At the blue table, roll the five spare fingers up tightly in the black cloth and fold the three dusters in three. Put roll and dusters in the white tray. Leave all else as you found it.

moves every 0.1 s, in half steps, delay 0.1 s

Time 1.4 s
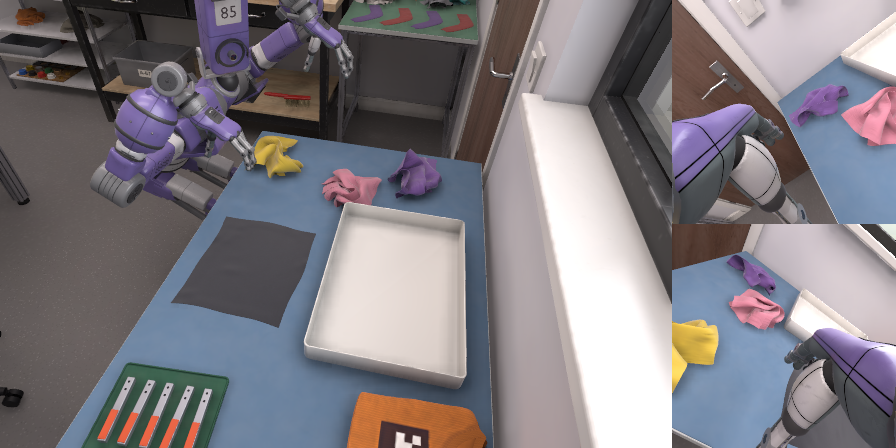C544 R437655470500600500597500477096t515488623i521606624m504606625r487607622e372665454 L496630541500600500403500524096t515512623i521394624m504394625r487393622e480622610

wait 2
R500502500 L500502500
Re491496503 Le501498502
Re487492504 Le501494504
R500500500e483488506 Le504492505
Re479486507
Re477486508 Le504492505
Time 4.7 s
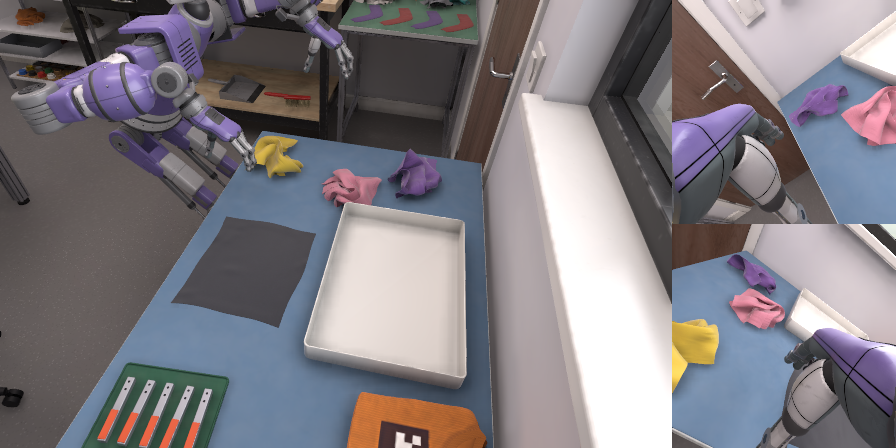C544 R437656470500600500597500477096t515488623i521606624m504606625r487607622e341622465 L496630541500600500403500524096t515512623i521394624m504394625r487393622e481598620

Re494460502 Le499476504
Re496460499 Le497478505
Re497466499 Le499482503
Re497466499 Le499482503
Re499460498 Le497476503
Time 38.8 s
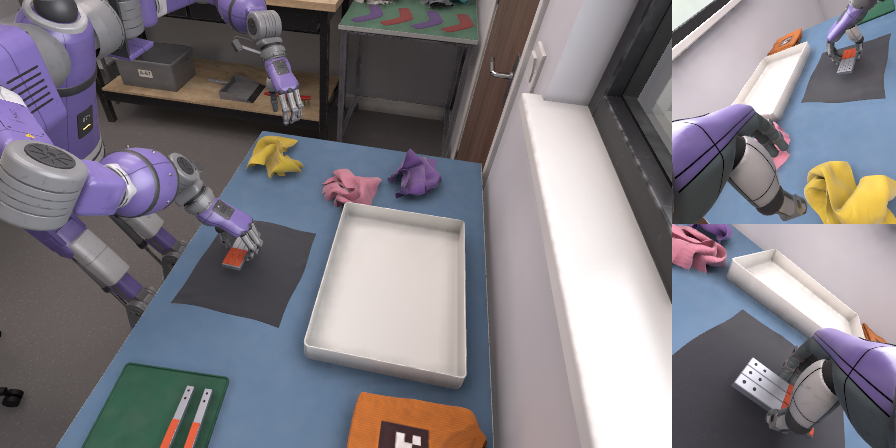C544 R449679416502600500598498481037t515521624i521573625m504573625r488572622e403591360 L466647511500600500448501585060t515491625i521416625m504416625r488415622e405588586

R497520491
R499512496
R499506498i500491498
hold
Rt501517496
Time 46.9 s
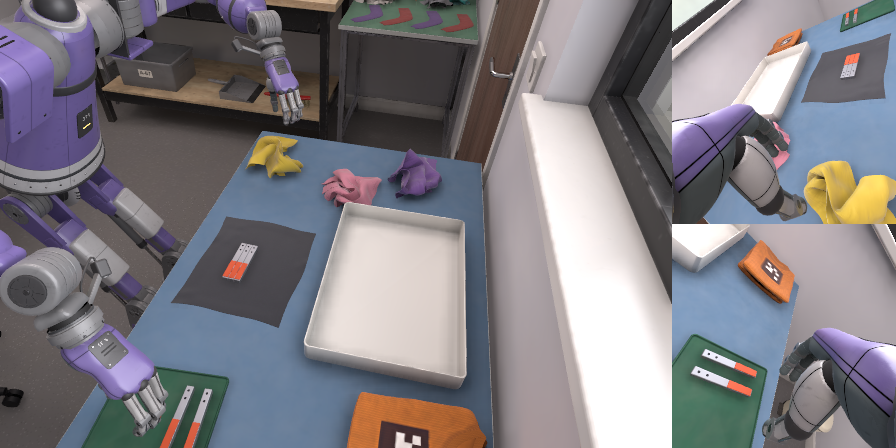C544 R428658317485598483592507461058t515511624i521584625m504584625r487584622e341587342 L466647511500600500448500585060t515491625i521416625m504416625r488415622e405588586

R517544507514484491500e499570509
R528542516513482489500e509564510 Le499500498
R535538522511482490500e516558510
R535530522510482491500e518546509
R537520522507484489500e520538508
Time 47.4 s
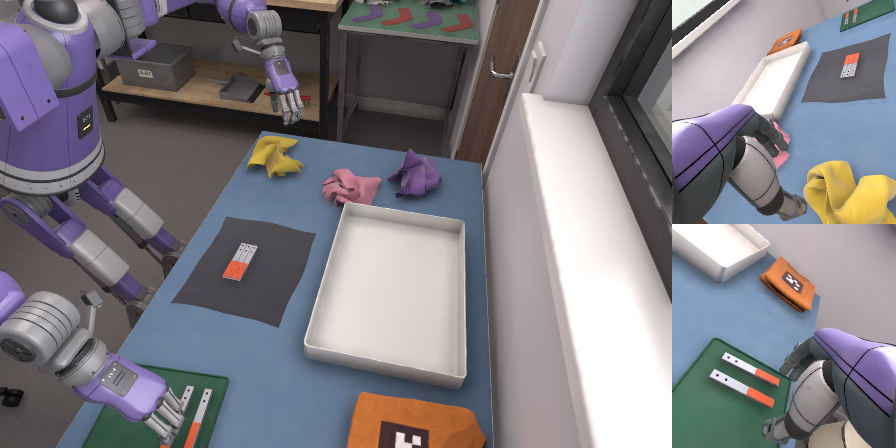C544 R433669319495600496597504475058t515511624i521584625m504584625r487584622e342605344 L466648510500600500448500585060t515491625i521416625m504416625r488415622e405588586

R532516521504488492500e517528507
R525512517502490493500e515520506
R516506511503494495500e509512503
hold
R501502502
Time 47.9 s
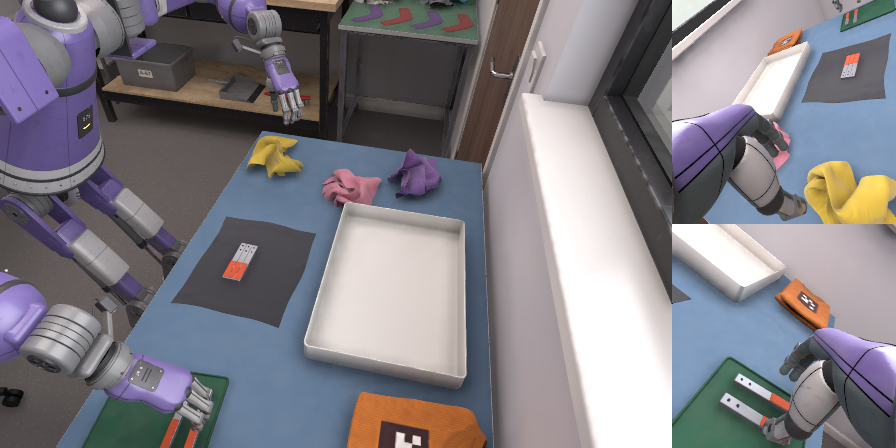C544 R441673324502600499599498486058t515511624i521584625m504584625r487584622e346612346 L466647511500600500448501585060t515491625i521416625m504416625r488415622e405588586

hold
hold
R500504500
R499510498
R501520497
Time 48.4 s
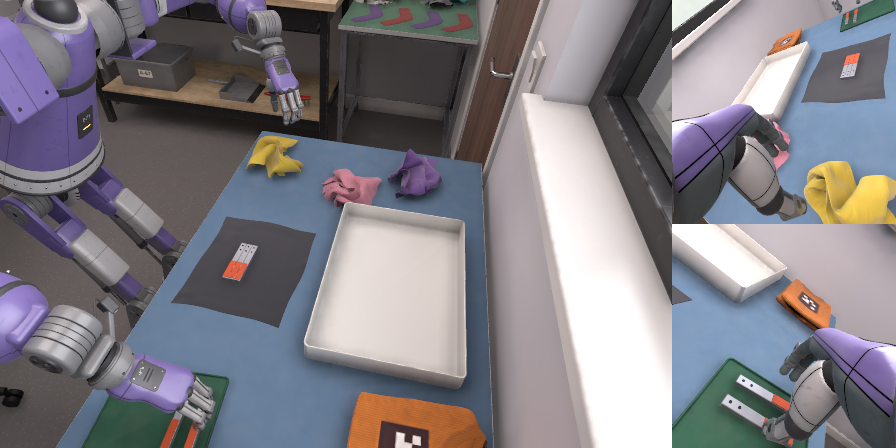C544 R441674325502600500599498486058t515511624i521584625m504584625r487584622e346612346 L466647511500600500448501585060t515491625i521416625m504416625r488415622e405588586

R502528499
R503532501
R500532500
R500524500
R500516500
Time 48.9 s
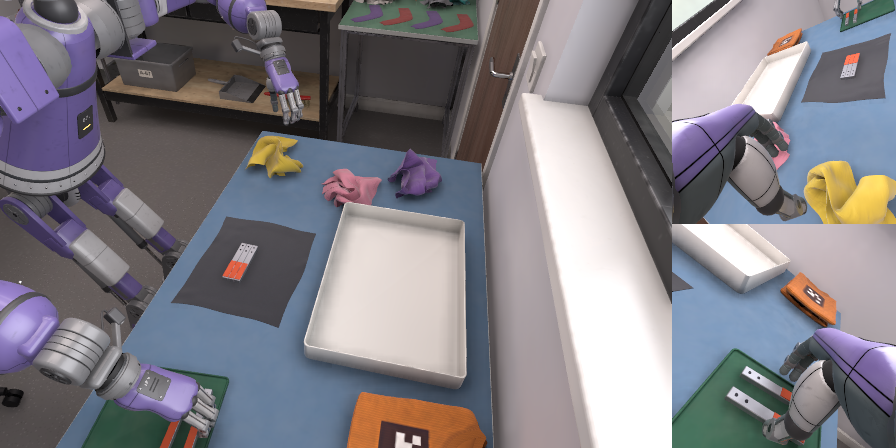C544 R442681324502600500599498486058t515511624i521584625m504584625r487584622e348617347 L466647511500600500448501585060t515491625i521416625m504416625r488415622e405588586

hold
R500502500
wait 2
R500502500500498500500
R500504500
R500508500
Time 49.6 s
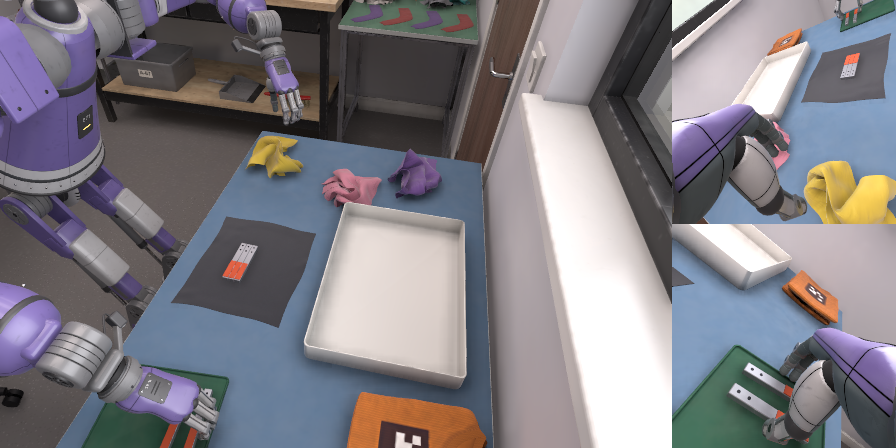C544 R442683324502600500599498487058t515511624i521584625m504584625r487584622e348618348 L466647511500600500448501585060t515491625i521416625m504416625r488415622e405588586

R500510500
R500510500
R500508500
R500506500
hold
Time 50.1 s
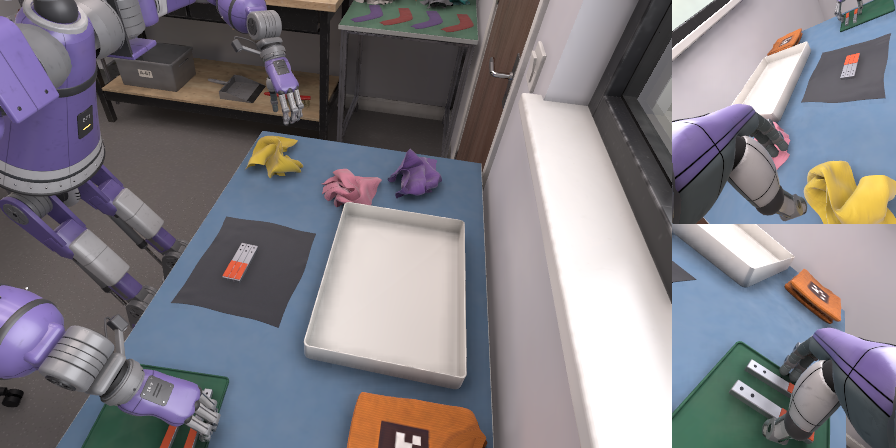C544 R442685324502600500599498487058t515511624i521584625m504584625r487584622e348620349 L466647511500600500448500585060t515491625i521416625m504416625r488415622e405588586

hold
Rt500504500i500497500m500498500r500497500
Rt500509500i500491500m500492500r500492500
Rt500503500i500496500m500495500r500494500
Rt500506500i500498500m500499500r500495500
Rt501512499i499495500m500498500r500496500
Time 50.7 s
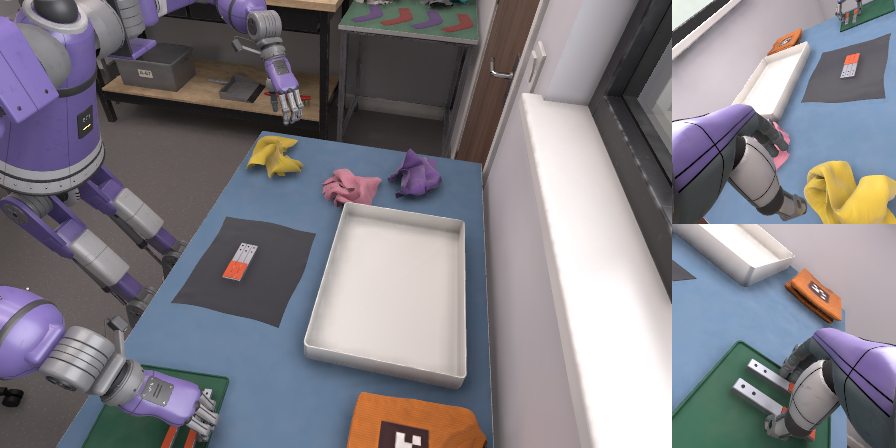C544 R442685324502600500599498487047t515515624i521577625m504578625r487578622e349620349 L466647511500600500448501585060t515491625i521416625m504416625r488415622e405588586

Rt501518497i499491499m500496499
Rt501516497i500490499m500494499r500497500
Rt501512497i500491498m500494499r500498500
Rt500505499i500494499m500495500r500494500
Rt500506499i500493499
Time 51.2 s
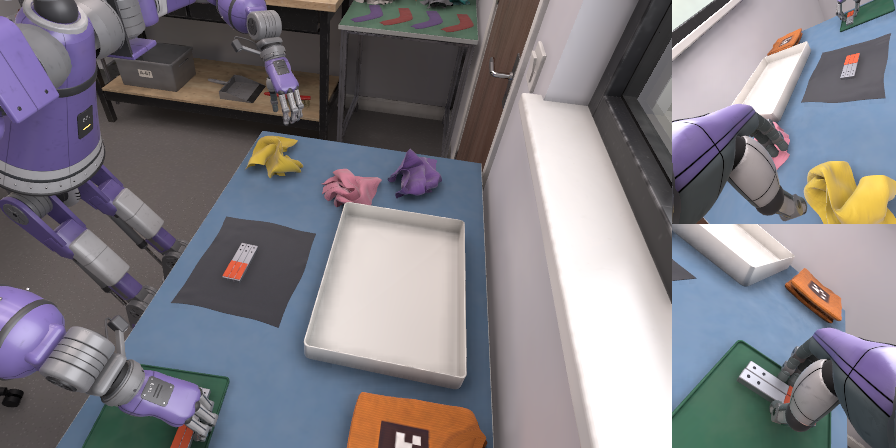C544 R442686324502600500599498487025t516531622i521570625m505573624r487573622e349620349 L466647510500600500448500585060t515491625i521416625m504416625r488415622e405588586

Rt501508498
Rt501511498i500491499m500496500
Rt501511497r500498499
Rt501512497i499490498m500496499r500497499
Rt501513496m500495499r500498499
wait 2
Rm500496499r500499500
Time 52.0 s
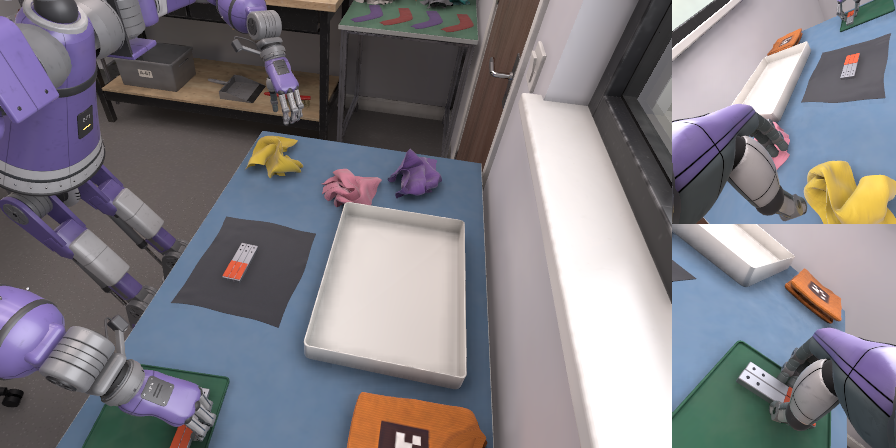C544 R442685324502600500599498487023t516531623i521568625m504569625r487569621e349620349 L466647511500600500448501585060t515491625i521416625m504416625r488415622e405588586

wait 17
Ri500490497
Rm500495498
hold
Ri500490498
Rm500496499
hold
hold
hold
hold
hold
hold
hold
Rr501500500
hold
hold
hold
Rm500495498
hold
Rr499500500
Rt501514496
hold
Rr500498499
hold
hold
Rr500499500
hold
hold
hold
hold
hold
hold
hold
hold
hold
hold
hold
hold
hold
Ri499490497
hold
hold
hold
hold
hold
hold
hold
hold
hold
Rr500500501
hold
Rr500499500
Rr500497499
hold
Rr500499500
hold
hold
R500494500r500498500
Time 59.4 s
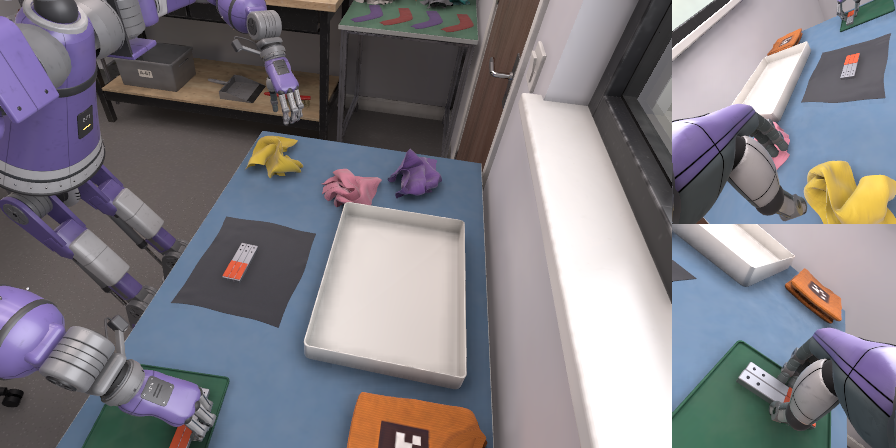C544 R442685324502600500599498487023t516530623i520568625m504568624r487568622e349620349 L466647511500600500448501585060t515491625i521416625m504416625r488415622e405588586

R500484500
R501472502
R501464508r500498500
R504460530500502500500
R504462551t500515496
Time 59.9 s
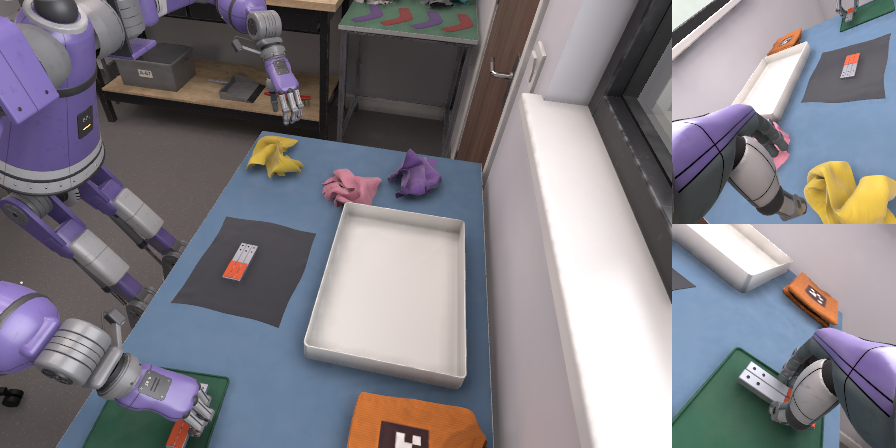C544 R442680325502600500599498487023t516530623i520568625m504568624r487568622e347617347 L466647510500600500448500585060t515491625i521416625m504416625r488415622e405588586

R505472566500502500500r501497499
R507480571500504500500
R507490571t500515495
R507496567500502500500r500499500
R506500568500502500500i500491498
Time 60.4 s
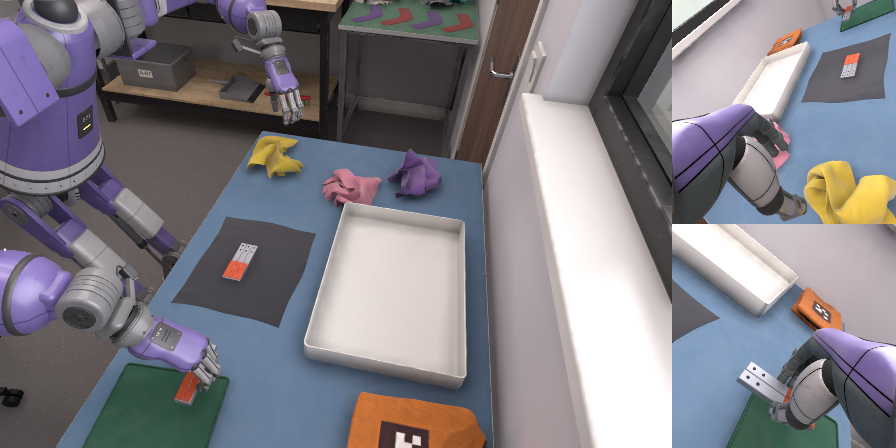C544 R443674342502600499599498484023t516530624i520568625m504568624r488567622e345614346 L466647511500600500448500585060t515491625i521416625m504416625r488415622e405588586

R503500566502504499500
R503500566m501496499r500498499
R504500570500502500500
R504500568500502500500
R502500571500504500500r500499500
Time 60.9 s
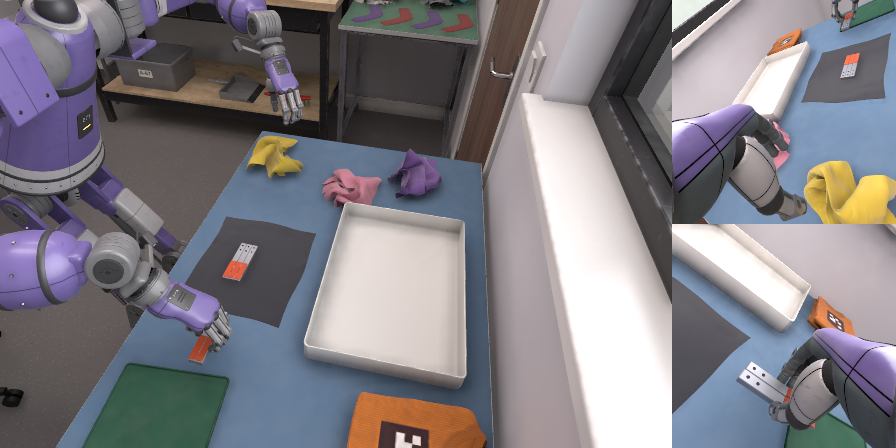C544 R444674360502600499598498482023t516530624i520568625m505568625r487567622e346620349 L466647510500600500448500585060t515491625i521416625m504416625r488415622e405588586

R504498570
R504500568500502500500
R502500569500502500500r500498500
R504500568500502500500
R504500568500502500500r500497499
